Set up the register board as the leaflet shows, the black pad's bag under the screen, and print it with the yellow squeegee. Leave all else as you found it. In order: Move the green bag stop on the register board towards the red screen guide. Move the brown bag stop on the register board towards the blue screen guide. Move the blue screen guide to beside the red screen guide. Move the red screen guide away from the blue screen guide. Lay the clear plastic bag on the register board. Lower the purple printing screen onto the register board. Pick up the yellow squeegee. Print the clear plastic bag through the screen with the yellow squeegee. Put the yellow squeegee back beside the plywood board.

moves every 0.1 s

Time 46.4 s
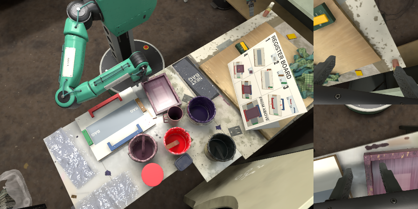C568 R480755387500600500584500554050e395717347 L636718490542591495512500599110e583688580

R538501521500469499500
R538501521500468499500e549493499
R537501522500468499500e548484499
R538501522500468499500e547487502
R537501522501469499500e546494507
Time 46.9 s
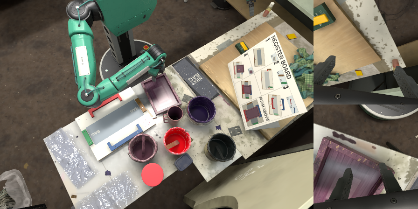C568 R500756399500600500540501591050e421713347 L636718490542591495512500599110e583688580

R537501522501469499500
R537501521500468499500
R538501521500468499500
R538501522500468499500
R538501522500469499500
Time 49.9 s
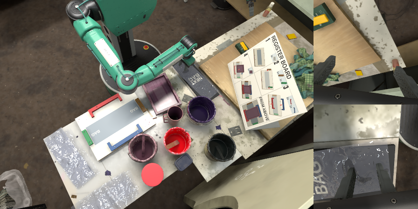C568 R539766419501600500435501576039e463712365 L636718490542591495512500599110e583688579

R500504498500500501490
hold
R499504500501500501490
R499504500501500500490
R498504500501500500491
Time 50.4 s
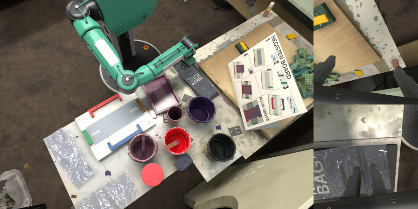C568 R540766419501600499435501576011e463712365 L636718490542591495512500599110e583688579

R498504500501500501491
R498504500501500501495
R498504500500500500495
hold
hold
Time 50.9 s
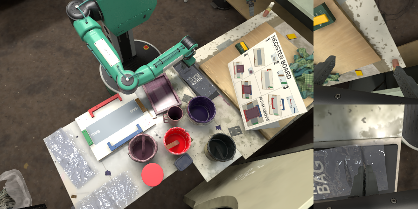C568 R540766418501600499435501576002e463712365 L636718490542591495512500599110e583688580

R498504501501500501500
hold
hold
hold
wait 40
R498494499
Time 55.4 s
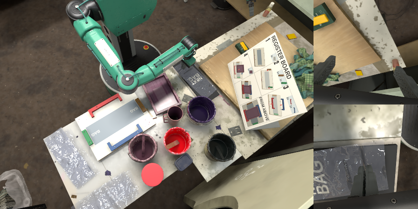C568 R540766419500600500435500576002e463712365 L636718490542591495512500599110e583688579

R498483497
R498468495
R498457494500497500500
R497450490500492500500e500470493
R497447487500486499500
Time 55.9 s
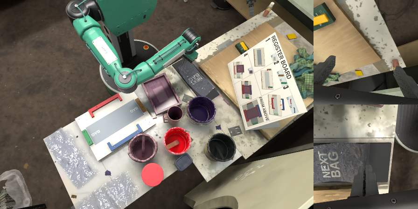C568 R539747415500600500429500571002e463703362 L636718490542591495512500599110e583688580

R496445483500481499500
R496446482500477500500e496467494
R496447481500475500500e493455493 Le501498499
R496447481500474499500e491454494
R495447481500474499500e490457496
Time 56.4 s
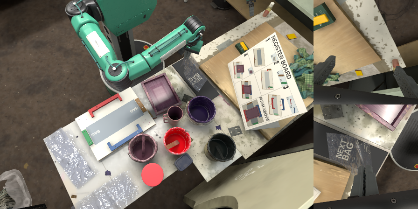C568 R537719405500600500406500534002e459682358 L636718490542591495512500599110e583688580

R494448479500474500500e489459498
R489451476500472500500e484459497
R483457474500470499500e475462494
R474468470500468499500e465467490
R465480468500468499500e461483486
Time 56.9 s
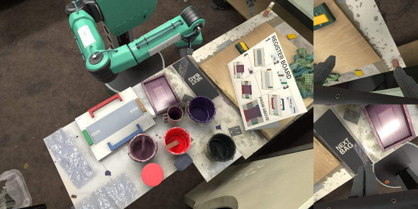C568 R529697391500600500402500481002e447662355 L636718490542591495512500599110e583688580

R459492467500470499500e457501482
R456501467500474500500e453502483
R454504467499480500500e449498486
R453503469499485500500e449501488
R454503471500492500500e452507490
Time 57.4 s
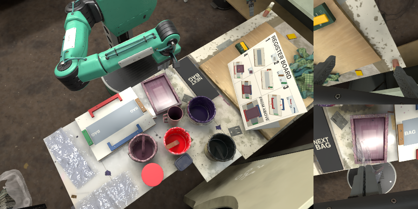C568 R506698374500600500416500446002e421661347 L636718490542591495512500599110e583688580

R456504472500497500500e454510492
R458504472e456510495
R458503473e455511497
R458503473e458509500
R459505473
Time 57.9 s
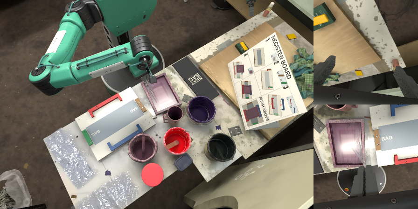C568 R484700360500600500417500445002e396667344 L636718490542591495512500599110e583688580

R461511475
R464519477
R467526479
R470530481
R471531482e469516507
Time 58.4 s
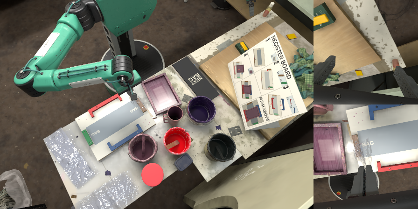C568 R467712348500600500417500445002e377675347 L636718490542591495512500599110e583688580

R471532482e468512509
R471532481
R471531481
R471531481
R471531482
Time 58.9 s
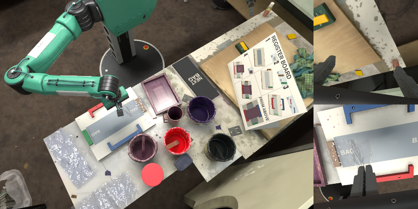C568 R452729338500600500417500445002e361682352 L636718490542591495512500599110e583688580

R471532482
R471531482
R471531481
R471531481
R471531482
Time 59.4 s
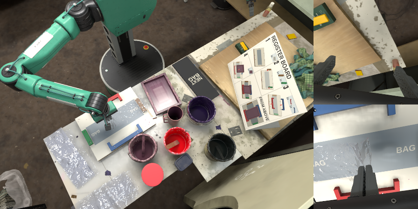C568 R437746328500600501417500445002e350688359 L636718490542591495512500599110e583688580

R471531482
R472530482499501499500
R474528483
R480521487
R485515491
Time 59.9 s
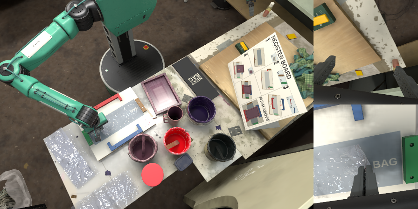C568 R424760320500600500416501445002e343691364 L636718490542591495512500599110e583688580

R492507495
hold
R500500501
hold
hold
